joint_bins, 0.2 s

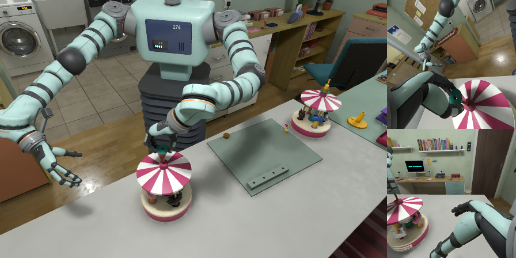R joints 74 25 -40 18 135 -82 1, 647 -122 200, -35 62 -70, 88 47 -2, 81, tips 13 -10 103, 18 89 104, 3 90 105. L joints 71 35 -40 62 125 -100 -23, 574 107 250, -1 0 -100, -5 100 0, 27, tips 13 -19 104, 20 -58 105, 5 -58 105. Torso joints 321. Base. Camera 1002 263 711, -75 -12 -65, -18 98 2

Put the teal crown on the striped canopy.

129 127 128 126 128 127 127 255 128 128 128 128 128 128 128 128 128 129 126 128 125 127 128 127 40 128 128 128 128 128 128 128 128 128 128 128 128 128
